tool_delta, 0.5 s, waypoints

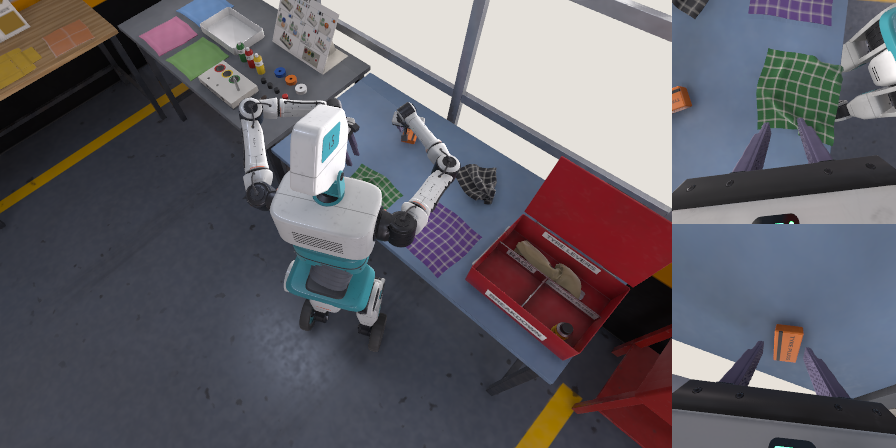R 224 1398 1238, 17 89 42, -93 0 37, 74. L -37 1338 1056, 22 97 -13, -51 0 -86, 50. Base. Camera 1489, -7 87 48, 100 8 0

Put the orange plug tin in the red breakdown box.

R489510513497498496500 L500500500500500500500 B500500500
